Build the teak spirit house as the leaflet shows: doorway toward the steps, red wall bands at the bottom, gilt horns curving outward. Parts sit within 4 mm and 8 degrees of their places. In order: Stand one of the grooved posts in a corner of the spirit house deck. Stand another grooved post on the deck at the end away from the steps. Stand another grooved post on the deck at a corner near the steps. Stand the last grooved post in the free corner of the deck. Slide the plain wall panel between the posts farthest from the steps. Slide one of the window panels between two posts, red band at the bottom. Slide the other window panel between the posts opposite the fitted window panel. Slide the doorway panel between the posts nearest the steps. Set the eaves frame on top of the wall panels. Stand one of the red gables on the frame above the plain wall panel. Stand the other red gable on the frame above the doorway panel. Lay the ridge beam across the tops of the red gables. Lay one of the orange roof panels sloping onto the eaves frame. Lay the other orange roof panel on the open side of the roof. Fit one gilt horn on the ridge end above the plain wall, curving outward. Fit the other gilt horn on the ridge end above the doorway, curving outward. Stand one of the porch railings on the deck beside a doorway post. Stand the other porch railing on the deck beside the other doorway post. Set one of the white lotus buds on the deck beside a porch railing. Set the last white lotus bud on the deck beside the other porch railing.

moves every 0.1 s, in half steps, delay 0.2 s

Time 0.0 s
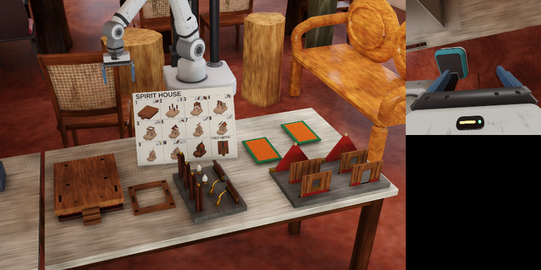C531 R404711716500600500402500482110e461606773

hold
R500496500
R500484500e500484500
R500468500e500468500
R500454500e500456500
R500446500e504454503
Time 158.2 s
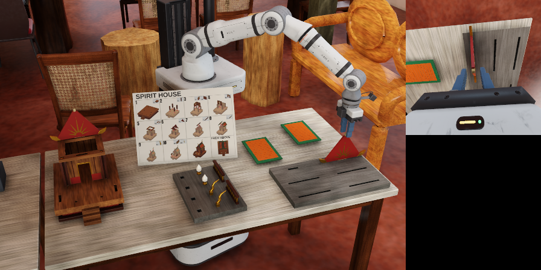C531 R637742640500600500528500404032e570638686

R500546500
R500536500
R500520500
R500506500
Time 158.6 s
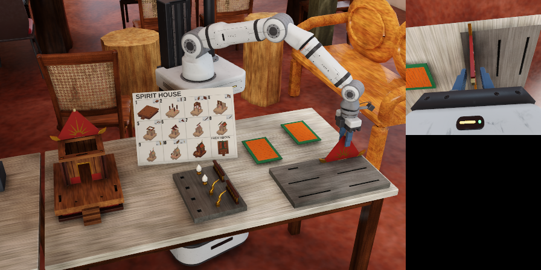C531 R637752640500600500528500404032e571644684

hold
R498500501500500500468
hold
hold
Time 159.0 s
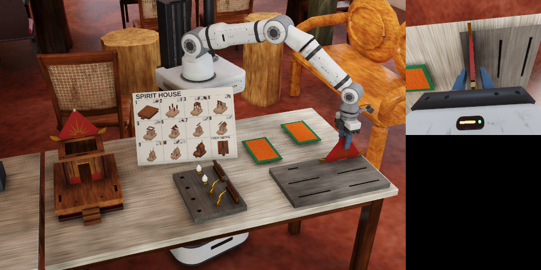C531 R637753640500600500528500404030e571644684

hold
hold
hold
hold
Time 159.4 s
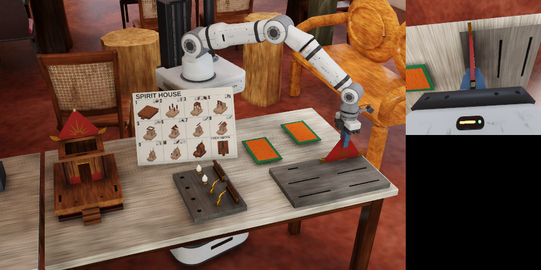C531 R637753640500600500528500404008e571644684

hold
R500476500
R496452500
R478428496
R453422493
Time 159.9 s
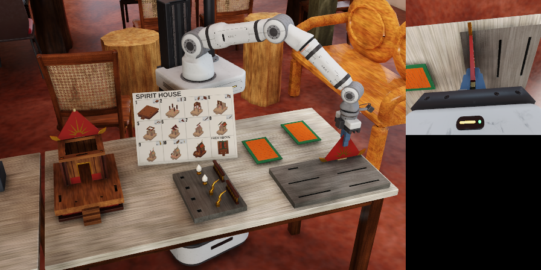C531 R637748640500600500528500404008e571641685

R425434488
R403458484
R390476482
R388482481
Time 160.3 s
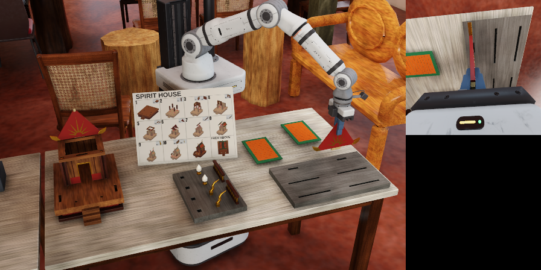C531 R623736637500600500528500404008e561624685

R388482483
R388482483
R388482481
R388484481
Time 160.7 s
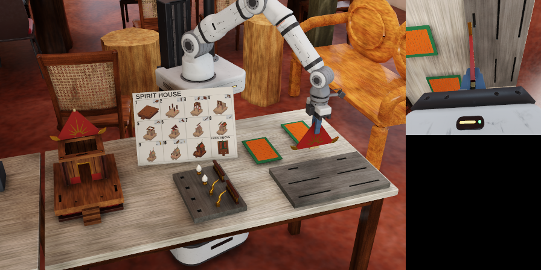C531 R596732633501600500528500404008e548612683

R388484483
R388484483
R388484483
R390484482
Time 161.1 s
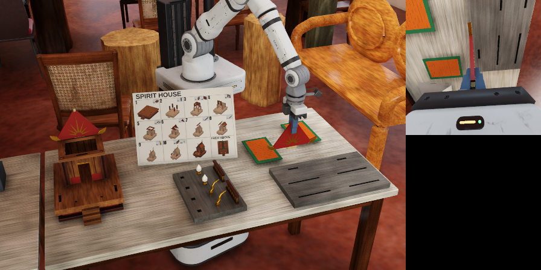C531 R576729630501600500528500404008e536603682

R390484482
R390482482
R388482481
R388484483
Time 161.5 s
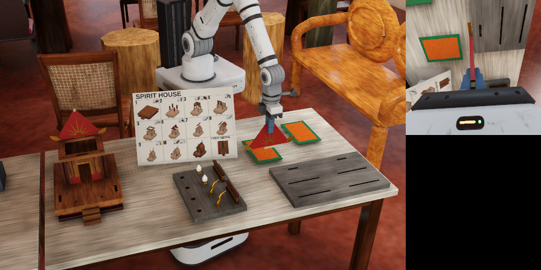C531 R553725626501600500528500404008e523597681

R390484482
R390484482
R388484483
R388484481
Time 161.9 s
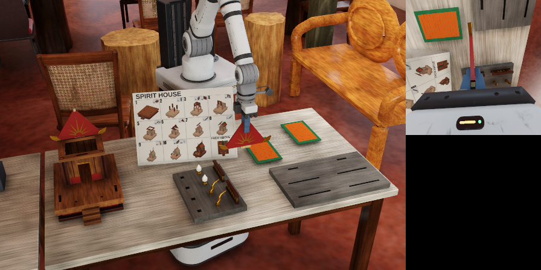C531 R530722623501600500528500404008e510593681

R389482480
R390484482
R390484482
R390484482
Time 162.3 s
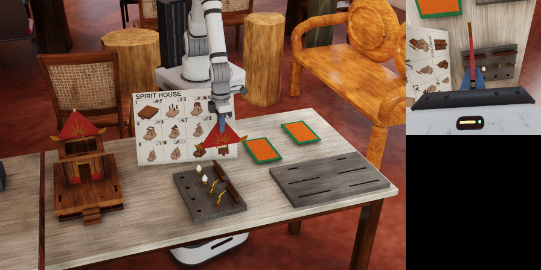C531 R506719619501600500528500404008e499591681

R389482480
R389484480499500503500
R388484483
R390484482
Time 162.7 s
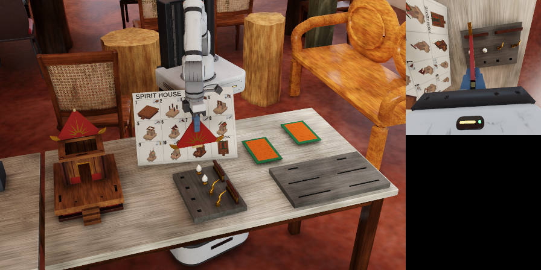C531 R483715615500600500528500404008e488591681

R390484482
R389484480
R389484480
R390484482
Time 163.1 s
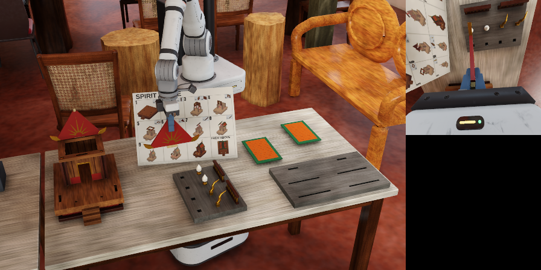C531 R460712611500600500528500404008e478593680

R390482482
R388482483
R388484481
R389484480
